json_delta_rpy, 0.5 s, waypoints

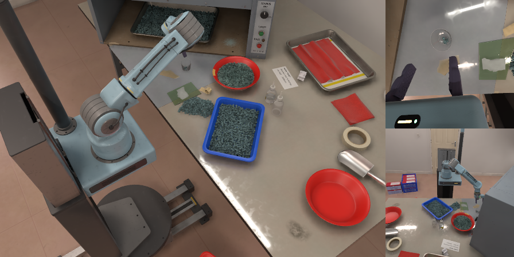R 576 323 131, 29 7 -96, 0 -100 -8, 65. Base. Camera -56 -782 1228, 31 51 -80, 84 -54 -3

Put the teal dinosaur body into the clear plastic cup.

{"arm": {"position": {"x": -9.7, "y": -8.8, "z": 15.6}, "rotation": {"roll": 0.7, "pitch": -3.7, "yaw": 0.1}, "grip": 1.00}, "base": {"forward": 0.1, "left": 0.0, "turn_left": 0.0}}
